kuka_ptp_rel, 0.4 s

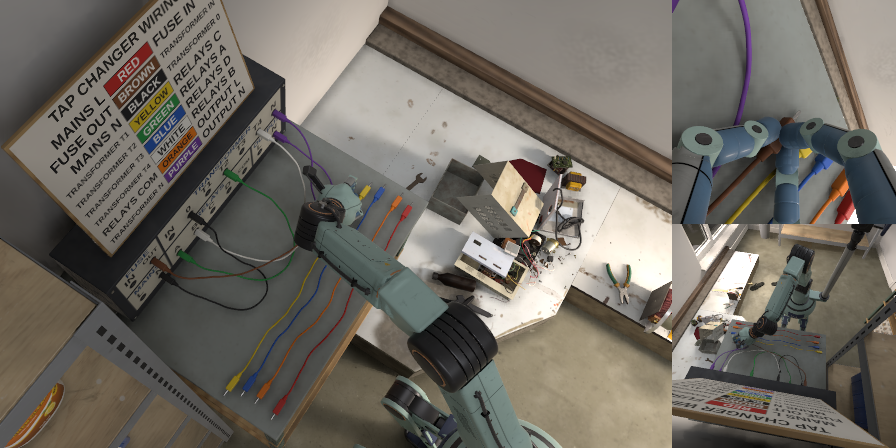R joints 17 16 92 -49 50 157, 523 -316 18, 9 -69 -72, -82 -46 35, 3, tips 0 -11 145, 4 3 141, -10 9 146. Torso joints 20. Base. Camera 298 244 1246, 16 -36 -92, -84 -54 7

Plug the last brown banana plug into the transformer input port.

PTP_REL {A1 -0.19, A2 -1.70, A3 -1.24, A4 1.70, A5 2.08, A6 -2.65}
GRIP(0.0)
SET_thumb({thumb_x 0.0, thumb_y -6.0, thumb_z 3.5})
SET_index({index_x 7.6, index_y 4.4, index_z 6.9})
SET_middle({middle_x -7.3, middle_y 4.7, middle_z 6.4})
